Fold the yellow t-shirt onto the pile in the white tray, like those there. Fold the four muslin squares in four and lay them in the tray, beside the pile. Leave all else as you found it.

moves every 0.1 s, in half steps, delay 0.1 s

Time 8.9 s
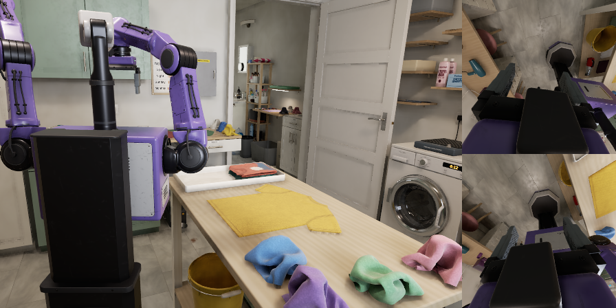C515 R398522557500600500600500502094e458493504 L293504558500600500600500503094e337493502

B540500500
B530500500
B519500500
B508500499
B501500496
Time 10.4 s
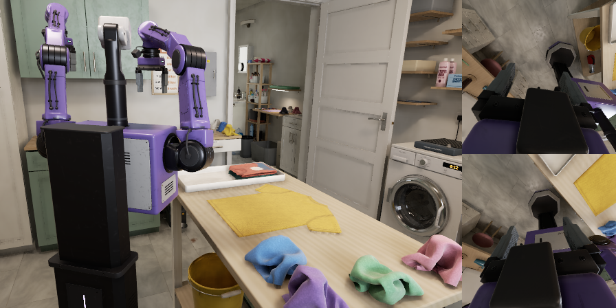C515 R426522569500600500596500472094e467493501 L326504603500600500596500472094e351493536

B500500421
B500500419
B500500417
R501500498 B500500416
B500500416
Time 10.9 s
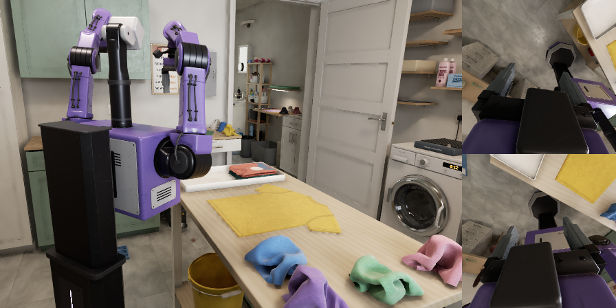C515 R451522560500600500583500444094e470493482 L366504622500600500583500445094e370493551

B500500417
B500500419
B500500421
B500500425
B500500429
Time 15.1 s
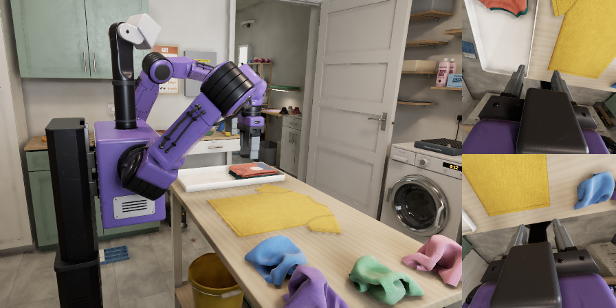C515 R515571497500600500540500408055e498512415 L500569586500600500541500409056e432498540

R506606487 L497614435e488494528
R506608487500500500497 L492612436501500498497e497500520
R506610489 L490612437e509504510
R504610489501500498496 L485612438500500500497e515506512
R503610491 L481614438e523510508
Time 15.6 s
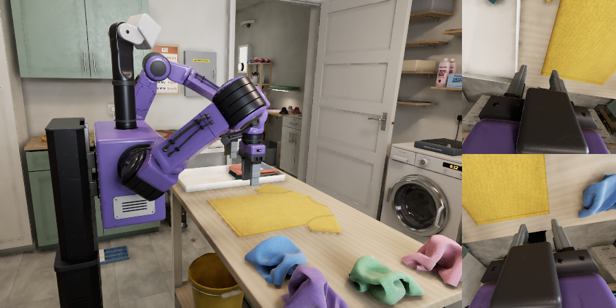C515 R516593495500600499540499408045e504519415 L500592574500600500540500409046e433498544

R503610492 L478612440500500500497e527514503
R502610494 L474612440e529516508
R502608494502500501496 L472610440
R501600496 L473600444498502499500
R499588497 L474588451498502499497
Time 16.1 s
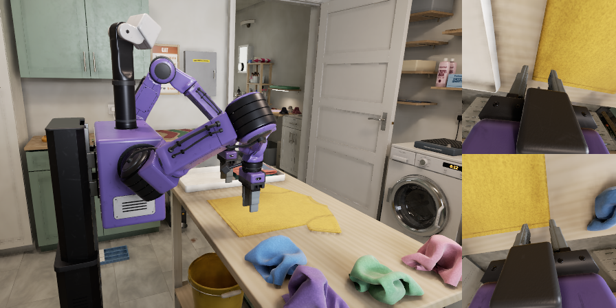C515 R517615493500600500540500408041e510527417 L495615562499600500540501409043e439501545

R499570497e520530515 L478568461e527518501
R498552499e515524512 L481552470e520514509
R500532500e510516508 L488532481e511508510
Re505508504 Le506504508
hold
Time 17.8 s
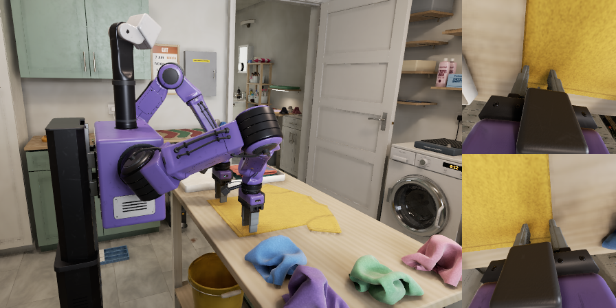C515 R517629493500600500540500408041e514532420 L491629555500600500540500408040e444505546

R500506500 L500506500
R500506500
R500506500 L500506500
R500506500
R500506500 L500506500
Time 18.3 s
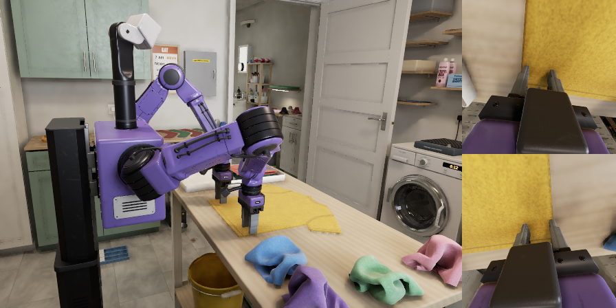C515 R517630493500600500540500408041e514532421 L491630555500600500540500408040e445506546

R500506500 L500506500
R500506500500500500497 L498506499
R500504500500500500496
hold
hold
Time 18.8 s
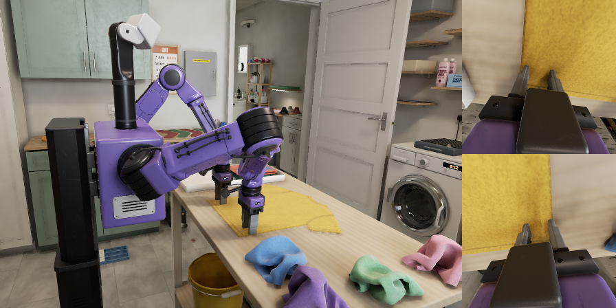C515 R517631493500600500540500408038e514533421 L491631555500600500540500408040e446506546

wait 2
R497504497498500499503 L496504499
R491502495 L491504497
R482502492 L480504491
R471504486500500500497 L468504487
R462504483 L462504483
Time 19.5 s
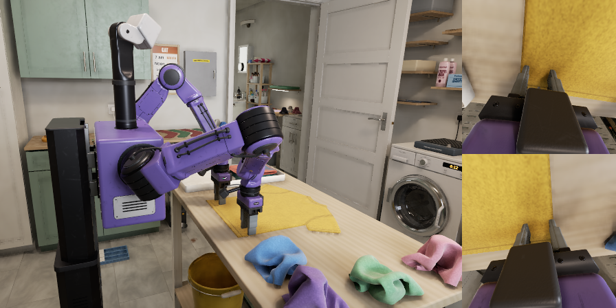C515 R515631492500600500540500408038e514532421 L489631554500600500540500408040e445505546

R458502481 L456504481
R458502481 L456504481
R458504481497500501500 L455504483
R458504481 L455504483
R456504481497500501503 L453504482
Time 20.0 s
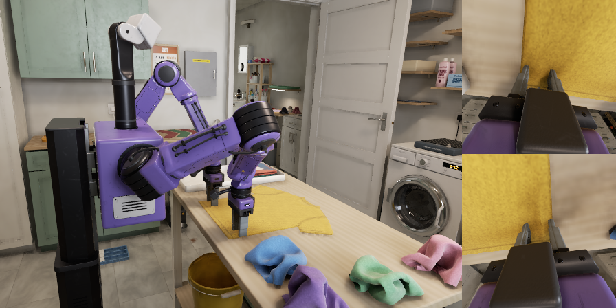C515 R507631489500600500540500408038e512530419 L482631550500600500540500408040e442503544

R456502481 L454504480502498501500
R458504481500500500497 L454504480
R458504481 L454504480
R458504479 L454504480
R458502481497500501500 L457504483
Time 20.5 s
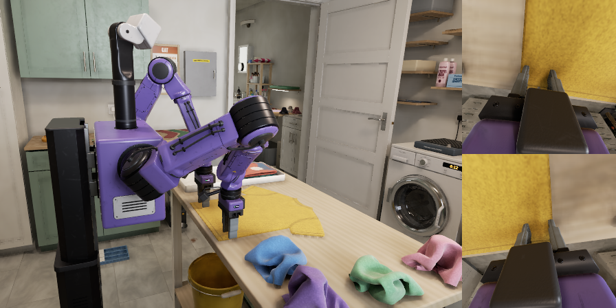C515 R499631486501600501540500408038e511527419 L473631547501600500541500409040e437500541

R462502483 L461504484
R469504485 L467504486
R475504487497500501503 L474502489
R482502492 L479502493
hold
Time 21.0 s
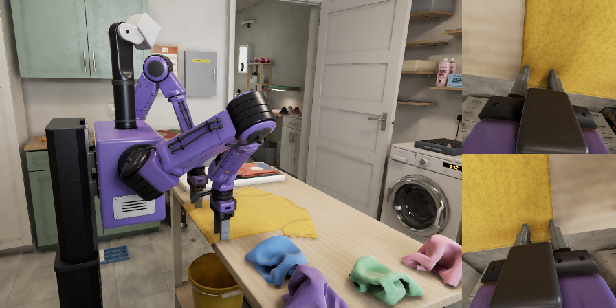C515 R493631483500600500540500408041e509524419 L466631544501600500541500409040e434498540

R494504498500500500497
hold
hold
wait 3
R498502499498500499503
hold
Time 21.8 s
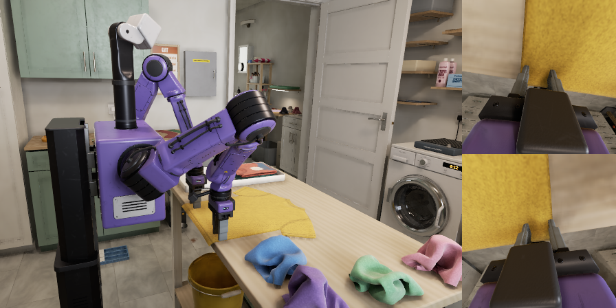C515 R492631482500600500540500408038e509524419 L466631544500600500541500409040e433498540

R498490499 L502490501
R499470504499498502500 L503470503
R492450518e486482493 L521452518499502502500
R483436538499498502497e483474511 L542438538
R472446562e488472547 L567446559
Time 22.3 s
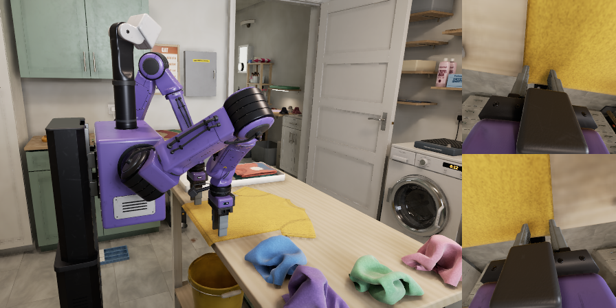C515 R491626484500600500540500408041e507522418 L467626545500600500540500408040e430497540

R465464583e493476582 L582464575
R458484598500500500500e497484607 L590484582
R453494606e494492616 L593494585
R450498610e491500619 L595496586
R447498611502500501497e484506615 L593498585
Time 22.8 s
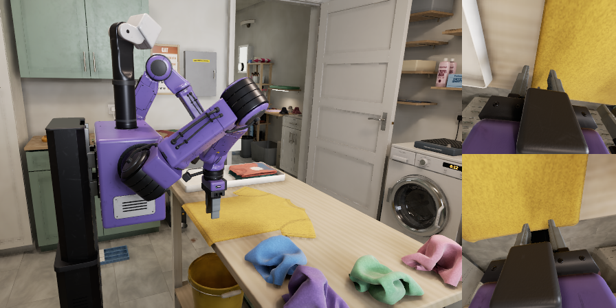C515 R483620503500600499540499409038e505518438 L486620561499600499540500408040e435499549

R447498613e481510612 L593498585
R448498613e476514608 L595498586
R448500613e470518606 L595498586
R448500613502500501497e465522602 L595500586
R447506613e462530599 L594504583
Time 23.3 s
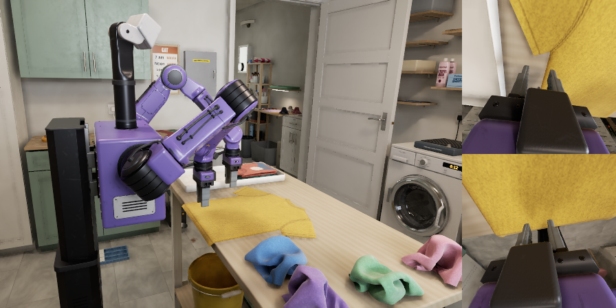C515 R473620525500600499540499409032e500520460 L505620578499600500540500408040e446508559

R447512613e458536598 L595512579
R452528598e461542588 L583528567
R461544577 L567546551
R472554550 L546554533
R482554528 L528552518
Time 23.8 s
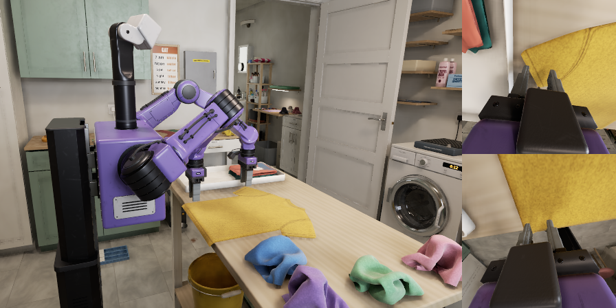C515 R464625544500600499540499408032e493528477 L520626591498600500540500408040e457522566

R490540511 L514538507
hold
hold
hold
hold
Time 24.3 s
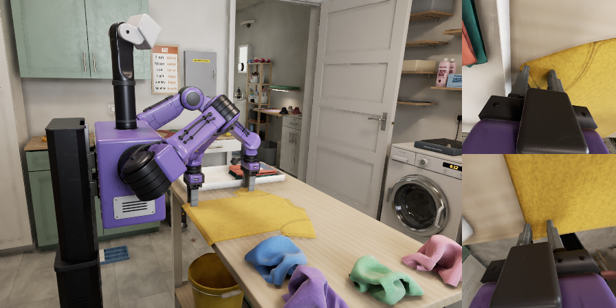C515 R463630545500600499540499408032e491531480 L522630592499600500540500408040e459526567

hold
R500502500 L500502500
R500504500 L500504500
R500506500 L498506499
R500506500 L500508500
R500506500 L500510500
hold
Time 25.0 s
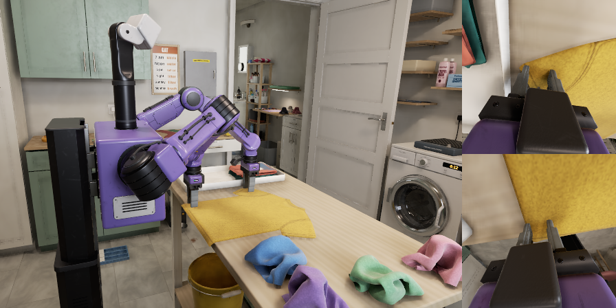C515 R463631545500600500540499408032e491531481 L522631592500600500540500408040e459526567

hold
L500508500500500500496
L501506498
R500506500499500502497 L501506496500500500490
R501506498499500502497 L502506494
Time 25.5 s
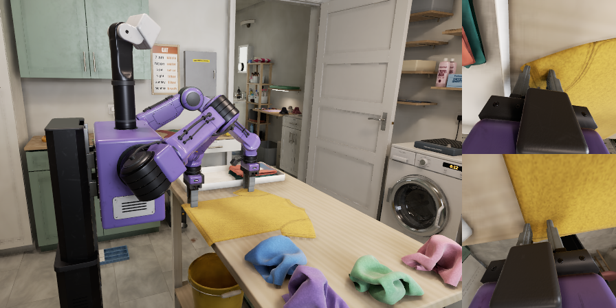C515 R463631545500600499540499409029e491531481 L522631592500600500540500408030e459527567

R501506498499500502496 L502508494499500502497
R503504497 L503508492
R504506495500500500496 L503506492499500502496
R504506493 L503506492
R504506493500500500496 L503508492500500500495
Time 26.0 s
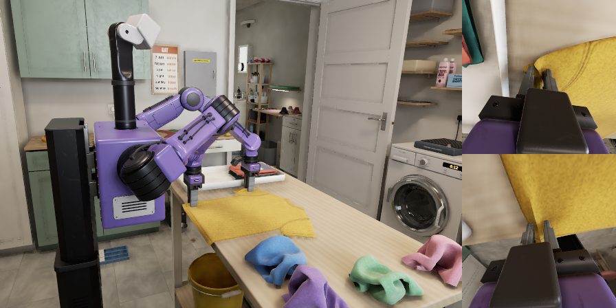C515 R463631545500600499540500408021e492531480 L522631591499600500540501408023e459527567

R504504493 L503508492
R504504495500500500497 L503506492498500499496
R504506493 L503506491
R504506495500500500493 L503506492498500499493
R505504491500500500493 L505506491500500500493
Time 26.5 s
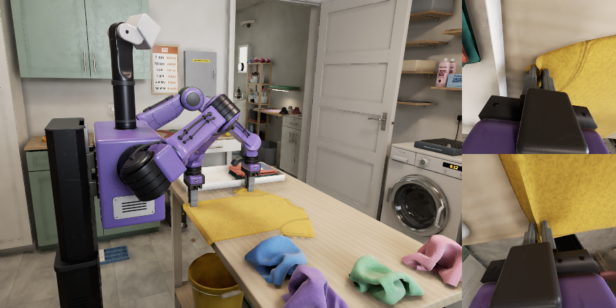C515 R463631544500600500540500409006e492530480 L523631590500600500540500408005e459527566

R506506489 L506508489500500500495
R506506489 L506508489
L503506491
hold
hold
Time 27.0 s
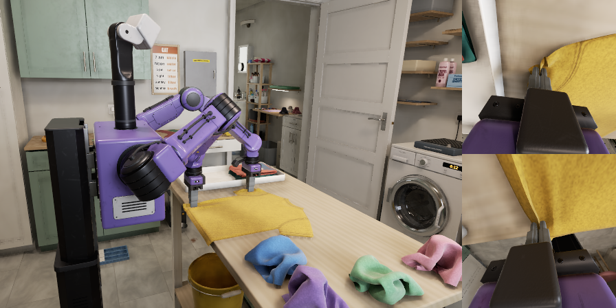C515 R464631542500600500540500408006e492529479 L524631588500600500540500408004e460527565

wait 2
L501508498e493504527
Le484508552
L501508498e478514571
R503506499 Le477520574
Le474526576
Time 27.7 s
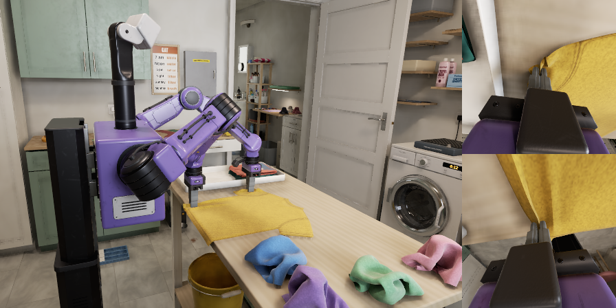C515 R464631542500600500540500408006e492529479 L524631588500600500540500408004e458527571

Le472532575
Le473538573
Le473546571
Le472552569
Le473558565
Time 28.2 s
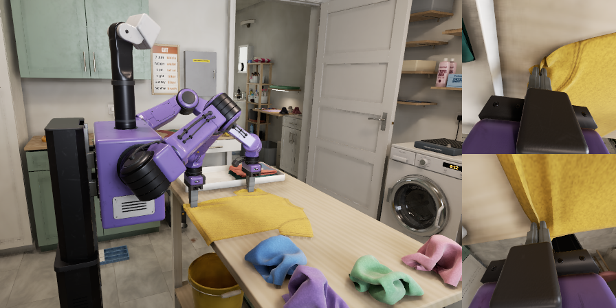C515 R464631542500600500540500408006e493529479 L524631588500600500540500408004e451534588

L502508501e475566561
Le475568555
L502508501e477574549
L502508501500500500500e479574542
Le479580537
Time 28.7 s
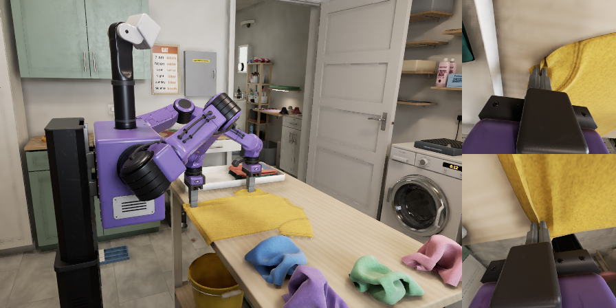C515 R464631542500600500540500408006e493529479 L524631587500600500540500408004e447544597

R503504499 L501502503e482564528
R503498497501500503500 L501488503502500501500
R503492497503500503500 L503470497506500500500
R504482493507500504500 L506446487510500501500
R505474491509500503500 L510428476513500500500
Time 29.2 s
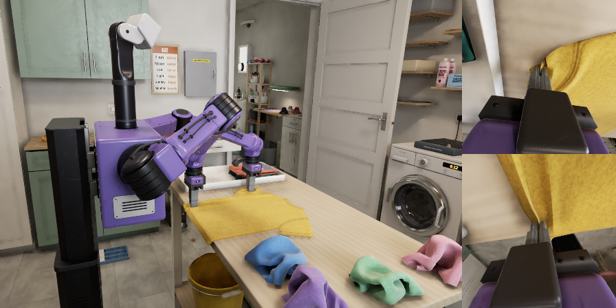C515 R464631542499600500540501408006e493529478 L524630588500600501540501408004e444554602

R506472487513500505500 L515424463515500501500
R508476484513500505495 L521430452516500501500e527458465
R508480482514500507500 L526438443517500500500e533464459
R511482480514500507500 L528448436519500500500e538468452
R512484479516500508500 L530456430519500500500e543470443
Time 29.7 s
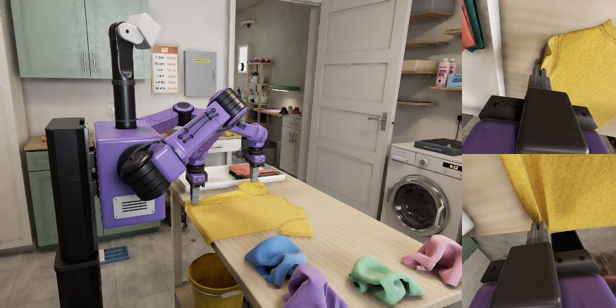C515 R466626539496599509540510409004e498525469 L528615579500599512540511409004e450544595

R512486477516502508500 L530466426521500501500e547474436
R510490476516500508500 L531476422521500501500e550480428
R513494475516500508500 L534486421522500499500e552486423
R513498475518500508500 L534496421522500499500e551494418
R513500475518500508500 L534504421522500499500e550504416
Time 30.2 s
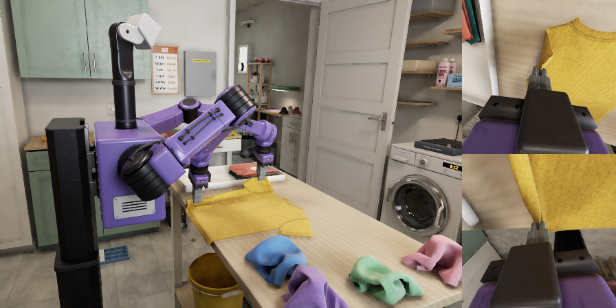C515 R468623535491598520539522411004e502523461 L533609566499597524540523411004e457541584

R513502475518500508500 L534514421520500498500
R510504476516500508500 L531524422519502500500
R510508478516500508500 L530534426519502500500
R509512480516500508500e520510460 L528544431519500500500
R509516480517500506500e519512464 L525554439520500498500e533554416
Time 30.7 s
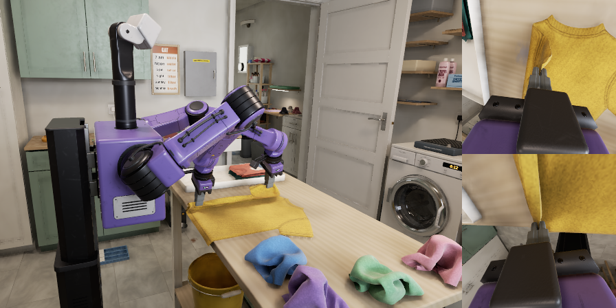C515 R470624530485594532537535414004e507523450 L540613549499592539539536415004e469544562

R508518484515500505500e516512472 L522562448518500498500e528562425
R506518487513500505500e511508480 L516564461515502499500e521560439
R503516492509500505500 L509558474513502498500
R499514496507500504500 L505548487
R499510497 L503536492506500500500
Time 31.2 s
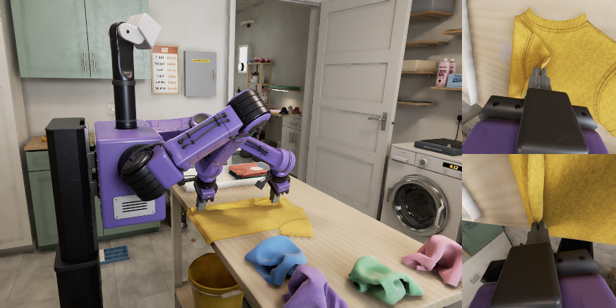C515 R472627527482590540536544418004e509525446 L544624540499588548539544420004e472554551

R501506498
R500502500502500501500
L500504500
hold
hold
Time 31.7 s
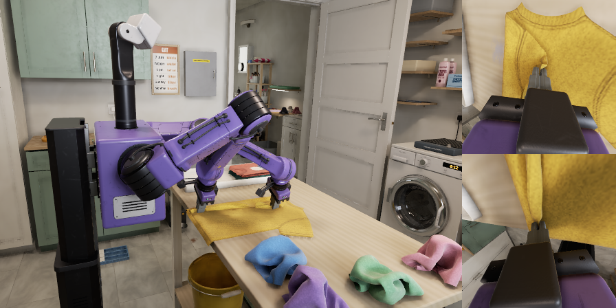C515 R472628527481589542536546419004e509526445 L544628539499586550539547421004e473557548

hold
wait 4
R500500500496500499514 L500498500497500497514
R501498498493500496513 L500496500493502496513
R501496498487500494500 L501494496486502493500
R501494496482502492508 L504494495480502491507
